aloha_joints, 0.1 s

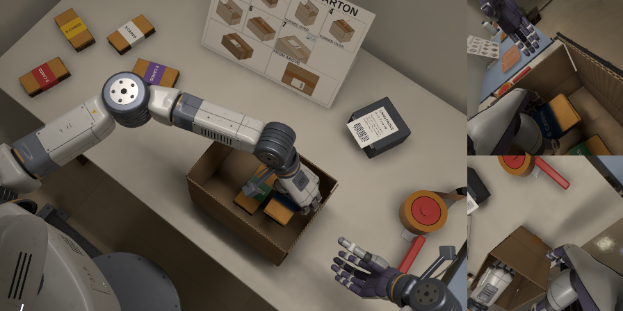R joints 94 60 -84 66 -50 101 -88, 555 -327 247, -20 96 -21, 5 -20 -98, 96, tips 15 -12 123, 21 105 125, 4 106 126, -13 107 122, -28 104 102. L joints 93 -2 -90 60 101 -65 -17, 573 -158 140, -4 15 -99, -20 97 16, 59, tips 16 -10 125, 21 -84 125, 4 -84 125, -12 -84 122, -27 -89 109. Torso joints 621. Base. Camera 273 -303 1317, 22 25 -94, 76 -65 0
[1.625, -0.039, -1.571, 1.053, 1.763, -1.127, -0.302, 0.62, 0.016, -0.010, 0.125, 0.021, -0.084, 0.125, 0.004, -0.084, 0.125, -0.012, -0.084, 0.122, -0.027, -0.089, 0.109, 1.644, 1.039, -1.467, 1.144, -0.877, 1.765, -1.542, 1.00, 0.015, -0.012, 0.123, 0.021, 0.105, 0.125, 0.004, 0.106, 0.126, -0.013, 0.107, 0.122, -0.028, 0.104, 0.102, 0.621, 0.000, 0.000, 0.000]

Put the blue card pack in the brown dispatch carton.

[1.537, -0.038, -1.599, 1.055, 1.703, -1.060, -0.313, 0.46, 0.016, -0.023, 0.124, 0.021, -0.076, 0.125, 0.004, -0.079, 0.125, -0.012, -0.082, 0.122, -0.027, -0.090, 0.109, 1.644, 1.038, -1.467, 1.143, -0.877, 1.765, -1.543, 1.00, 0.015, -0.012, 0.123, 0.021, 0.106, 0.124, 0.004, 0.106, 0.125, -0.012, 0.107, 0.122, -0.028, 0.104, 0.103, 0.621, 0.000, 0.000, 0.000]
